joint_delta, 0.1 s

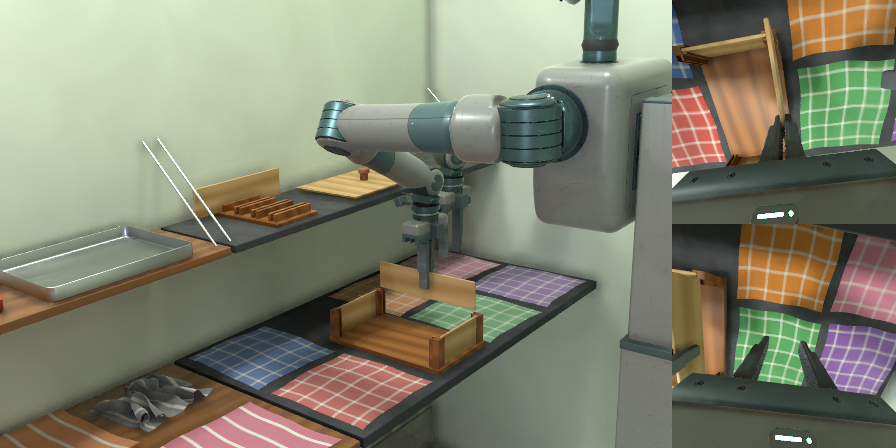R joints 74 49 -94 108 -106 77 -119, 550 -272 157, 0 0 -100, 0 -100 0, 55. L joints 88 0 -120 95 85 -60 96, 501 -84 132, 0 0 -100, -1 -100 0, 5. Torso joints 813. Base. Camera -551 1476 816, 63 -73 -27, -77 -64 -4

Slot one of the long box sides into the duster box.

L495499498495497501502495 B500500500
